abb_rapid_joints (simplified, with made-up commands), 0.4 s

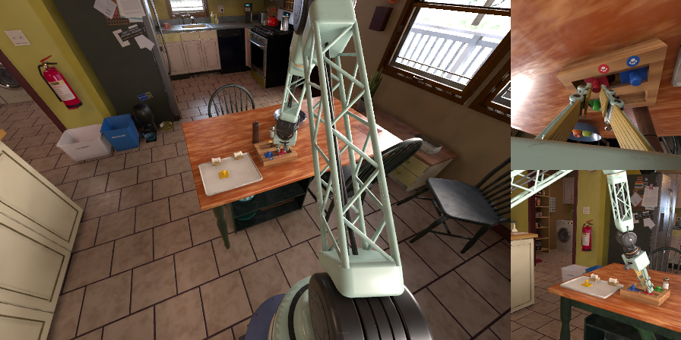R joints 20 52 110 22 -14 -13, 867 -332 75, 45 -26 -85, 50 87 0, 22. Torso joints 157. Camera 55 180 838, 65 -26 -71, -37 -93 0
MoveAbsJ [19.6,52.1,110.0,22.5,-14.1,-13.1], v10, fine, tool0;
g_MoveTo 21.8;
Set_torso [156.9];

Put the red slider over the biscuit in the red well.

MoveAbsJ [17.3,51.8,111.0,26.4,-14.9,-14.7], v80, fine, tool0;
g_MoveTo 20.1;
